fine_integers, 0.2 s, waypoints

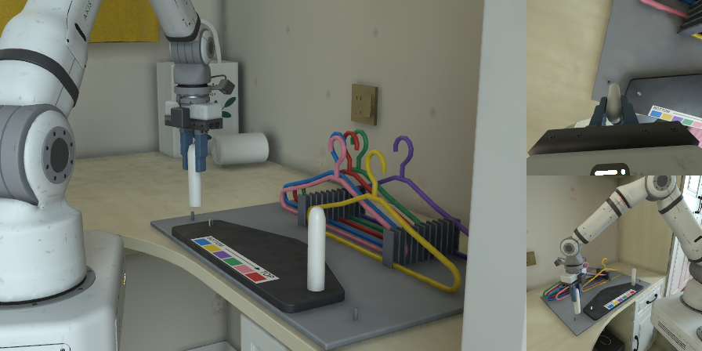R 292 507 128, -1 0 -100, 67 -74 0, 24. Base. Camera 225 -839 413, 14 96 -22, 99 -15 0
29215,50662,12785,29289,11309,-97,2386,0,0,0

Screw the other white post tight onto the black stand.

30424,46934,12853,29310,11295,-83,0,-3,0,3
